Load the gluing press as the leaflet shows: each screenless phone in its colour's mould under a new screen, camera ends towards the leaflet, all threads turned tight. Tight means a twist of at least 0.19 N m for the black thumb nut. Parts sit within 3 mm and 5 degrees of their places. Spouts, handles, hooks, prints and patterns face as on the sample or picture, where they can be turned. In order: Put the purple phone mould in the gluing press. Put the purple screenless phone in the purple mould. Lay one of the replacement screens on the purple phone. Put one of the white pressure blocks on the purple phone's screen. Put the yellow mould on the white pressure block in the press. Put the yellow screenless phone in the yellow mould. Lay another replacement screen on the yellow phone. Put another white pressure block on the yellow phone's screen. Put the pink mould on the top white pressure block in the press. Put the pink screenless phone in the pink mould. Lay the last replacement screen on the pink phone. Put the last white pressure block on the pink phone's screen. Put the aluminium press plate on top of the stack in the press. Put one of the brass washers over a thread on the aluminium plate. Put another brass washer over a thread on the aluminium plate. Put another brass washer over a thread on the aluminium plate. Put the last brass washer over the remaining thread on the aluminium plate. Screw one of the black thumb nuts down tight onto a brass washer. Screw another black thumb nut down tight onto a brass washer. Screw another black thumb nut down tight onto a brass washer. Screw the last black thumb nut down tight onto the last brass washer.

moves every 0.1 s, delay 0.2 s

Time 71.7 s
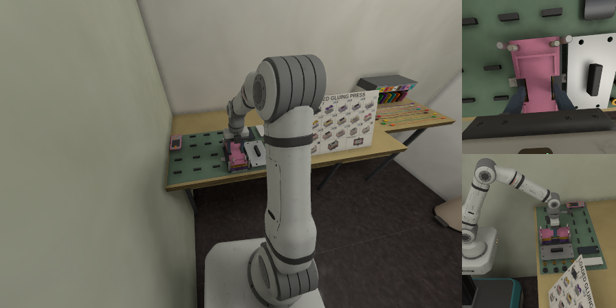C545 R505637391500600500598500519053e521527315

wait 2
R497492500
R493485502
R481484506
R471490510500500500460
R463496513500500500460
R459499514500500500460
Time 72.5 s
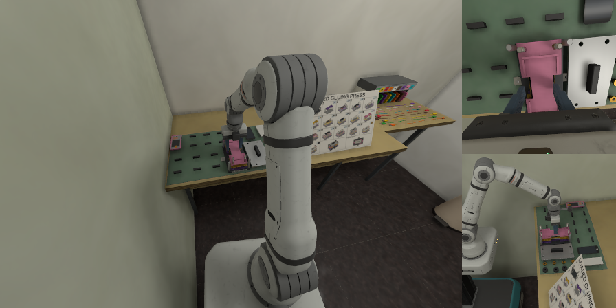C545 R500632393500600500598500519053e519527315

R454500516500500500464
R449500518
R447500518
R447500518
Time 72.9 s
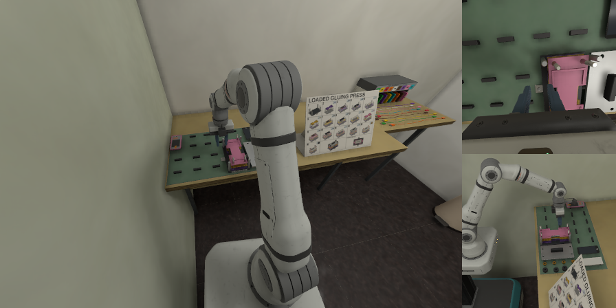C545 R483632399501600500598499519022e510532322

R446500518
R446500519
R446501518
R447503518
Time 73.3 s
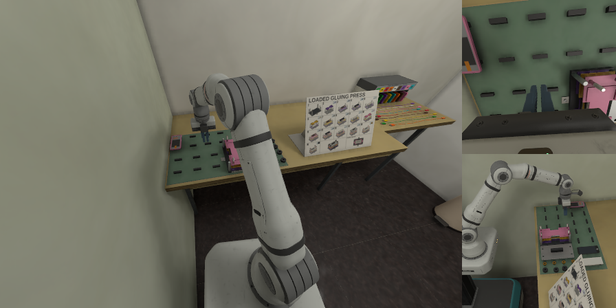C545 R461632406501600500598499519007e499542329

R447505518
R448508519
R451513518
R455517516
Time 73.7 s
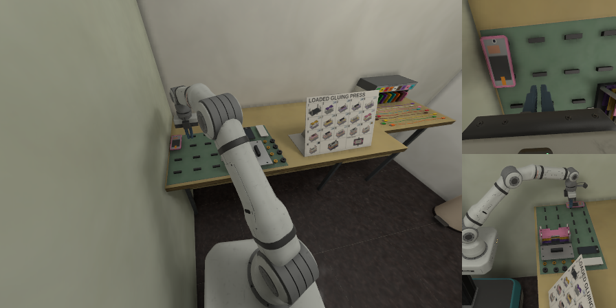C545 R440633414501600500598499519007e486559338

R468519511
R482518506
R494510502
hold
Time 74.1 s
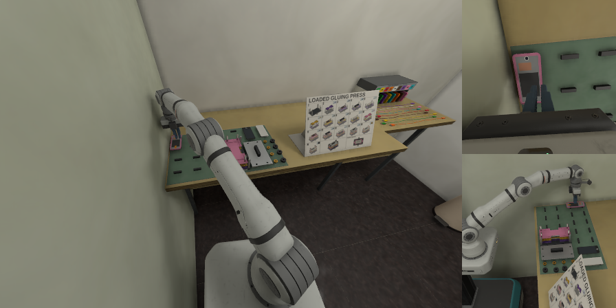C545 R425641420501600500598499519007e477578344

hold
hold
hold
R500504501
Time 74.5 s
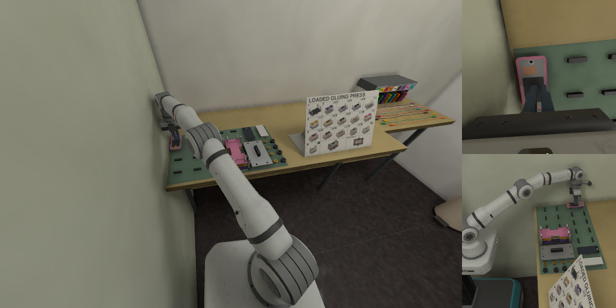C545 R423642420500600500598500519007e477579344

R500508501
R500509500
R500507500
R500505500
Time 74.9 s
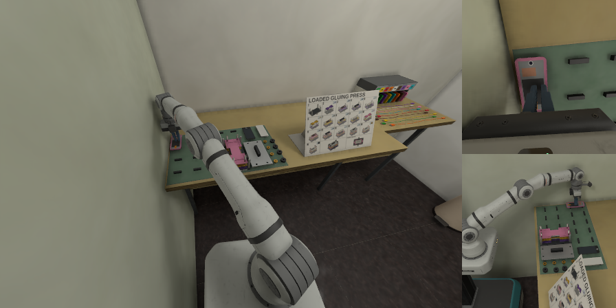C545 R424645420500600500598500519007e477580344

R500504500
R500502500
R501501500
R504501500
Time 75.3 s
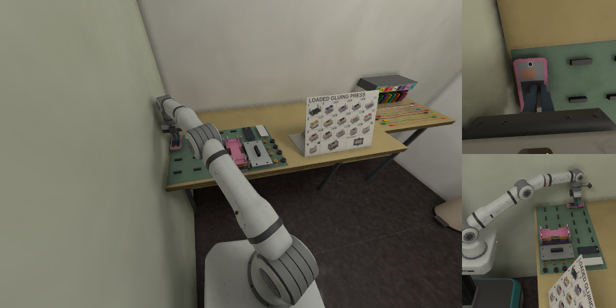C545 R423646420500600500598500519007e477580344

R507501501
R509501501
R508501501
R506501501
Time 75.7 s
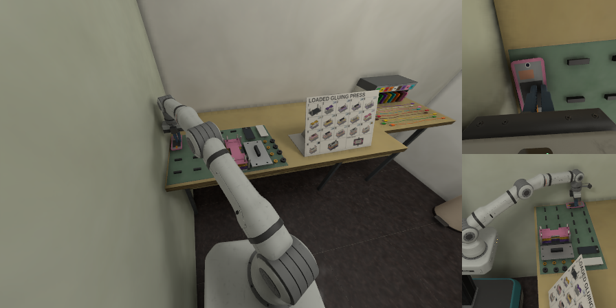C545 R425646420500600500598500519007e478578344

R503500501
R501498501
R500496501500500500540
R499494500500500500540
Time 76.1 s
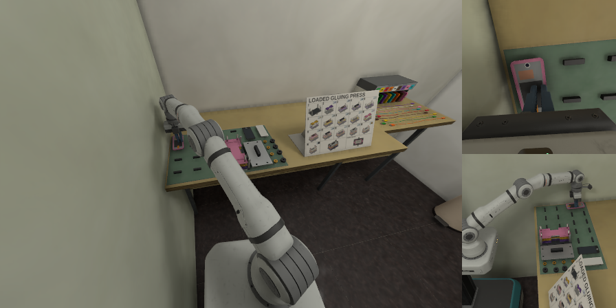C545 R427646421500600500598500519007e479577344

R498494499500500500540
R497495499500501500540
R496496499500501500540
R495496499500501500540
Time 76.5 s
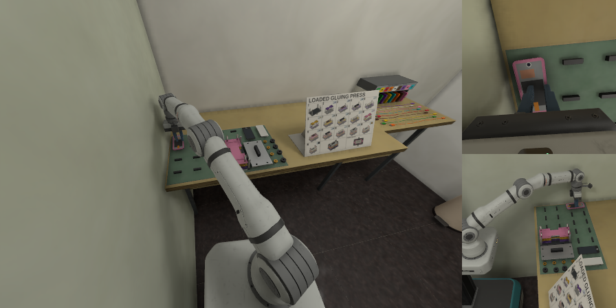C545 R426644421500600500598500518028e478577344

R495496499500500500533
R495496498
R495497498500501500500
hold
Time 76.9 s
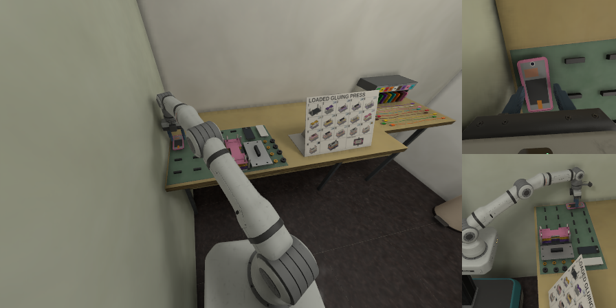C545 R424643420500600500598500518064e477578344

hold
hold
R501506499500496500500
R502512498500492500500
